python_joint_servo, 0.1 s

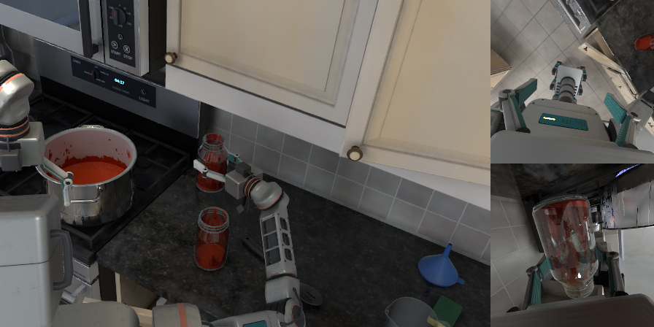R joints 40 45 -11 77 -95 49 -61, 783 -436 1132, 85 52 -8, -52 85 -1, 95. L joints 143 10 -88 82 -88 133 -149, 343 10 1368, 0 0 -100, 0 -100 0, 144. Torso joints 310. Camera -500 -203 2115, 77 -20 -60, -18 -98 10
right.servo_j([0.699, 0.782, -0.189, 1.351, -1.650, 0.864, -1.065])
right.gripper.move(0.095)
left.servo_j([2.504, 0.173, -1.538, 1.429, -1.530, 2.330, -2.600])
left.gripper.move(0.144)
torso.move(0.310)

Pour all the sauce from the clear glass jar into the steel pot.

right.servo_j([0.720, 0.725, -0.160, 1.102, -1.528, 0.941, -1.387])
right.gripper.move(0.075)
left.servo_j([2.504, 0.174, -1.537, 1.431, -1.530, 2.330, -2.599])
